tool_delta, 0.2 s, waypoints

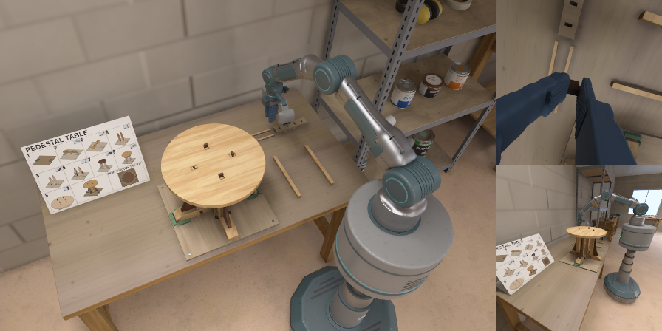R 134 1345 1319, 2 100 2, 41 1 -91, 14. Base. Camera 2247, 2 79 62, 100 -2 0

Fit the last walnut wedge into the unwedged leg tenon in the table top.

R461520456499498499496 B501500500
